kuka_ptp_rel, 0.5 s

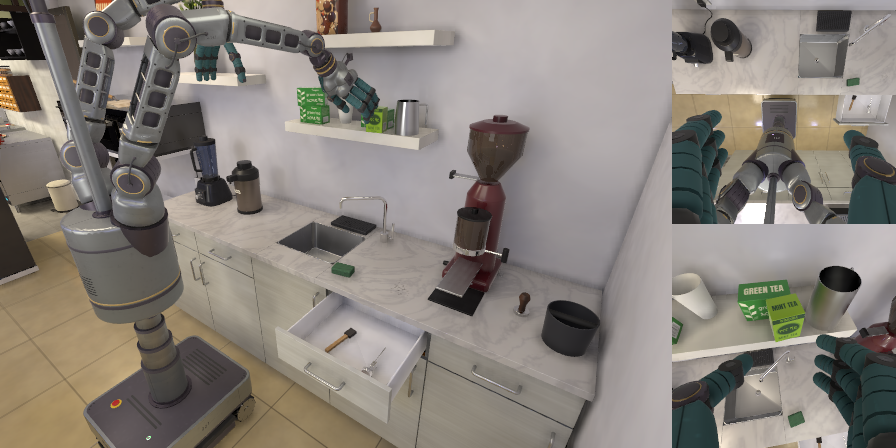R joints 45 9 26 85 -12 36 74, 788 -604 1595, 71 -10 -70, -14 -99 0, 106, tips 0 -69 232, 37 66 234, 0 66 234, -37 66 234. L joints -46 27 -8 57 -13 108 127, 547 -74 1729, 0 0 -100, 0 -100 0, 202, tips 0 120 232, 37 -117 234, 0 -117 234, -37 -117 234. Torso joints 313. Camera -509 -1427 1816, 73 53 -44, 58 -81 -2

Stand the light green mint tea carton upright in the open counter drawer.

R: PTP_REL {A1 -0.54, A2 2.95, A3 0.17, A4 -3.28, A5 -0.16, A6 1.23, A7 -1.39}
R: GRIP(107.0)
L: PTP_REL {A1 0.02, A2 0.14, A3 0.00, A4 -0.16, A5 0.01, A6 0.05, A7 -0.03}
